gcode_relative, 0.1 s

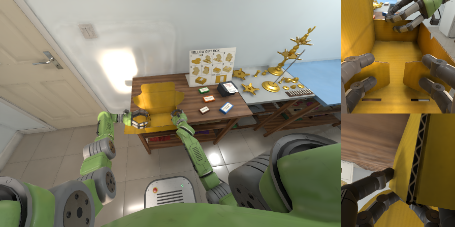R 558 -117 851, 86 2 -51, -15 97 -21, 6, tips 18 -11 146, 18 11 143, -18 6 148, -18 -4 147. L 544 101 840, -3 -97 -23, -100 3 0, 63, tips 19 39 147, 18 -40 146, -18 -39 146, -18 39 146. Base. Head -8 55. Camera 99 -9 1513, 57 -8 -82, -14 -99 0

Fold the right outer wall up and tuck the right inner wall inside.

T1 G91 G1 X0.0 Y0.0 Z0.0 A0.0 B0.0 C0.0 S0.0
T1 M100 (thumb) 0.0 -1.2 0.2
T1 M100 (index) 0.0 1.4 0.7
T2 G91 G1 X0.0 Y0.0 Z0.0 A0.0 B0.0 C0.0 S63.3
